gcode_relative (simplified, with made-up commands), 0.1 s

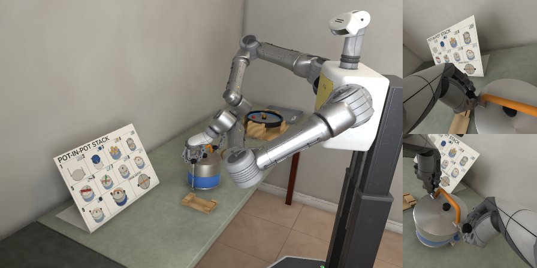R 536 -175 150, 1 14 -99, 100 -6 0, 20, tips 16 32 134, 26 69 136, 7 69 134, -11 43 70. L 615 -15 149, 5 -13 -99, -95 -30 -1, 19, tips 16 -33 134, 26 -66 136, 7 -71 136, -11 -43 71. Base. Camera 440 1290 822, 10 -92 -39, -99 -13 4

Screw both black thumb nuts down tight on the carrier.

T1 G91 G1 X0.0 Y1.1 Z-0.7 A0.2 B0.5 C-10.6 S3.0
T1 M100 (thumb) 0.0 2.1 -0.4
T1 M100 (ring) 0.0 0.1 -1.2
T2 G91 G1 X-0.3 Y0.9 Z-0.3 A0.2 B0.4 C-11.9 S1.9
T2 M100 (thumb) 1.1 -5.2 -1.5
T2 M100 (index) -0.2 2.5 -1.2
T2 M100 (middle) -0.3 2.5 -0.1
